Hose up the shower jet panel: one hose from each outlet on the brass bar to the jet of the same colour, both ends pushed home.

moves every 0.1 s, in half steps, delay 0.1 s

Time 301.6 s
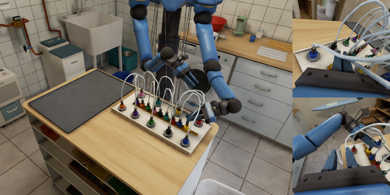C537 R578660489567550445437499422029e514681579 L563683447408539498489479597007e609652527

hold
L500510500
hold
L500510500499500496500
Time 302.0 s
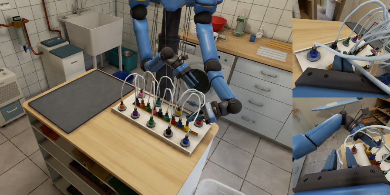C537 R578660489567550445437499422029e514681579 L563684447408538499489478597007e609652527

L501510502493504489500
L499512502487508483500
L497512503484508479500
L499512502484508477500
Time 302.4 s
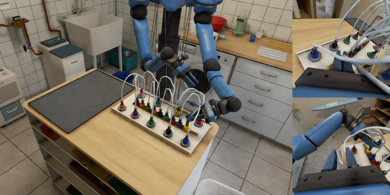C537 R578660489567550445437499422029e514681579 L563684447411545499492486599007e609652527

L499514502484508477500
L498514501484508479500
L500514500490506486500
L500512500
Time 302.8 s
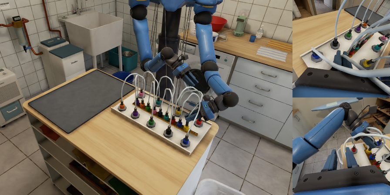C537 R578660489567550445437499422029e514681579 L562685448418557498496499600007e606655529

L502514499
L504514499
hold
hold
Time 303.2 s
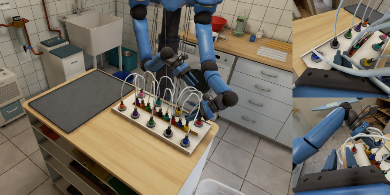C537 R578660490567550445437499422029e514681579 L563685448418558498497500600007e606655529

L501514498
hold
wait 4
L501510498
L504506499499498498510
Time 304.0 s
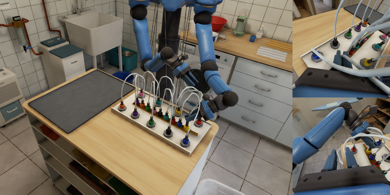C537 R578660490567550445437499422029e514681579 L563685448418558498497500600007e606655529

L504506499499500498508
hold
hold
hold
